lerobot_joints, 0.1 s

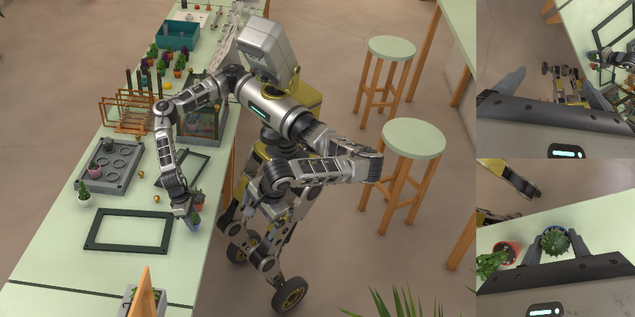R joints 77 11 -99 76 -80 69 -73, 415 37 49, -24 24 -94, 72 70 0, 50. L joints -34 117 50 83 -54 100 -163, 420 375 382, 0 -26 -97, 0 -97 26, 110. Torso joints 396. Base. Camera 994 979 1315, -48 -58 -66, -79 61 4
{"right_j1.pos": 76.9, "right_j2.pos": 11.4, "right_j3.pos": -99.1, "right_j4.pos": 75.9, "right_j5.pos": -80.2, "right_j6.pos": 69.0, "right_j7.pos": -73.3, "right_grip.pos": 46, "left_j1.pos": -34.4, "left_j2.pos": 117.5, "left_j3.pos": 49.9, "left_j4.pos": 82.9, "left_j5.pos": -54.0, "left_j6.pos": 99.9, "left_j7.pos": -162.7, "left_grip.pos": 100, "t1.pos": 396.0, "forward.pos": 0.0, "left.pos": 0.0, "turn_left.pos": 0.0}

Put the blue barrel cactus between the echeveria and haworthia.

{"right_j1.pos": 79.2, "right_j2.pos": 16.0, "right_j3.pos": -98.1, "right_j4.pos": 80.8, "right_j5.pos": -79.7, "right_j6.pos": 69.1, "right_j7.pos": -67.8, "right_grip.pos": 37, "left_j1.pos": -34.4, "left_j2.pos": 117.5, "left_j3.pos": 49.9, "left_j4.pos": 82.9, "left_j5.pos": -54.0, "left_j6.pos": 99.9, "left_j7.pos": -162.6, "left_grip.pos": 100, "t1.pos": 396.0, "forward.pos": 0.0, "left.pos": 0.0, "turn_left.pos": 0.0}
